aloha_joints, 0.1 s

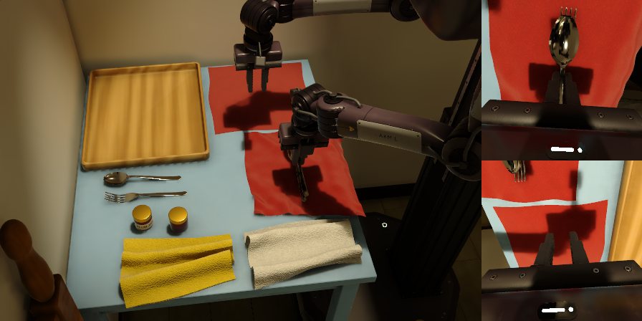R joints -10 -1 9 100 -46 -89 -53, 380 -222 132, 0 0 -100, 100 0 0, 24. L joints -2 6 -47 81 -15 -69 -28, 302 -40 45, 3 -10 -99, -100 -1 -3, 6. Torso joints 943. Base. Camera 549 809 1039, -8 -65 -75, -99 12 0
[-0.035, 0.108, -0.825, 1.419, -0.263, -1.205, -0.483, 0.05, -0.177, -0.018, 0.153, 1.740, -0.800, -1.560, -0.921, 0.21, 0.943, 0.000, 0.000, 0.000]

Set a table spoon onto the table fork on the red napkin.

[-0.033, 0.108, -0.829, 1.414, -0.260, -1.199, -0.483, 0.05, -0.179, -0.019, 0.153, 1.742, -0.800, -1.559, -0.921, 0.21, 0.943, 0.000, 0.000, 0.000]
